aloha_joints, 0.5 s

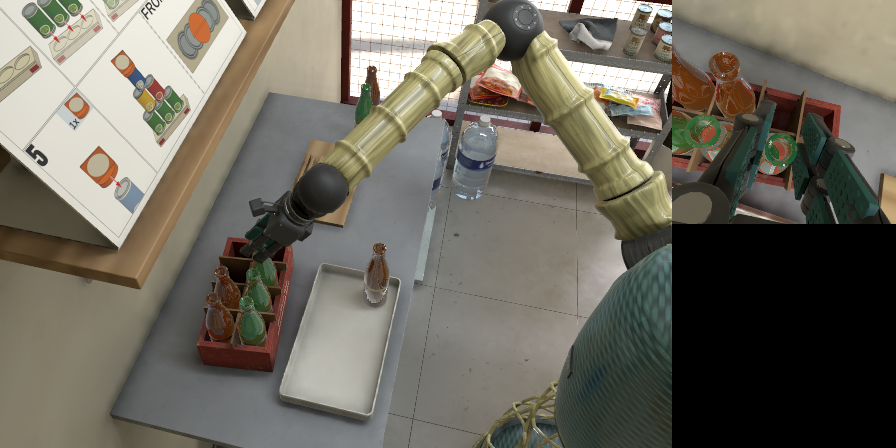R joints 129 27 59 103 -93 -55 69, 836 -17 210, 58 9 -81, 15 -99 -1, 27. Torso joints 527. Camera 468 631 1167, 19 -60 -77, -95 -30 0
[2.243, 0.478, 1.023, 1.804, -1.627, -0.962, 1.207, 0.24, 0.527]

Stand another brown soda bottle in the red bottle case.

[2.244, 0.478, 1.022, 1.803, -1.624, -0.959, 1.198, 0.38, 0.527]
